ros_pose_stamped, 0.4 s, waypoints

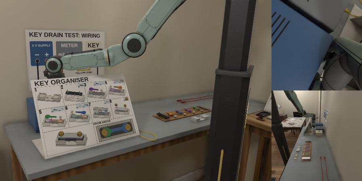R 604 290 855, 32 49 -81, -45 -67 -59, 9, tips 22 36 129, 23 76 131, 8 52 89, -13 49 79. Base. Camera -212 1064 1265, 44 -87 -23, -89 -45 3
pose: {position: {x: 0.6039, y: 0.2898, z: 0.8546}, orientation: {x: -0.909, y: 0.278, z: -0.086, w: 0.297}}
gripper: {position: 0.0091}
thumb: {thumb_x: 0.0221, thumb_y: 0.0362, thumb_z: 0.1286}
index: {index_x: 0.0234, index_y: 0.0763, index_z: 0.1308}
middle: {middle_x: 0.0080, middle_y: 0.0525, middle_z: 0.0890}
ring: {ring_x: -0.0133, ring_y: 0.0486, ring_z: 0.0792}
base: {forward: 0.0000, left: 0.0000, turn_left: 0.000}

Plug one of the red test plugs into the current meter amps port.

pose: {position: {x: 0.5141, y: 0.1821, z: 0.9044}, orientation: {x: -0.915, y: 0.248, z: 0.024, w: 0.317}}
gripper: {position: 0.0094}
thumb: {thumb_x: 0.0218, thumb_y: 0.0366, thumb_z: 0.1285}
index: {index_x: 0.0234, index_y: 0.0760, index_z: 0.1307}
middle: {middle_x: 0.0080, middle_y: 0.0526, middle_z: 0.0893}
ring: {ring_x: -0.0134, ring_y: 0.0490, ring_z: 0.0795}
